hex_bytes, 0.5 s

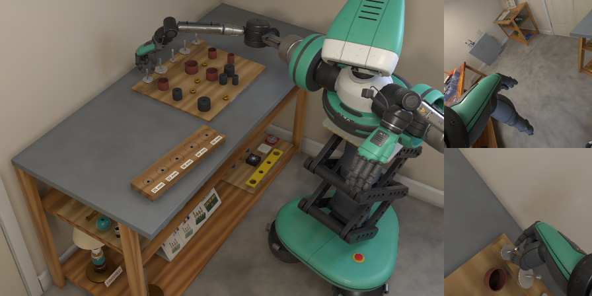R -289 1250 1849, 1 100 1, -98 1 21, 10, tips 15 29 124, 15 64 125, 6 44 75, -10 40 66, -22 39 60. L 380 1029 1051, 0 100 0, 73 0 69, 96, tips 15 12 123, 21 -106 124, 4 -106 125, -13 -107 122, -28 -104 102. Base. Camera 1337, 0 67 74, 100 -1 0

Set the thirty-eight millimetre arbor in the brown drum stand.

800800800800800800FFF80185880180F7AB801800800800800800800800800800800800800800800800000800800800800800800800800800800800800800800800800800800
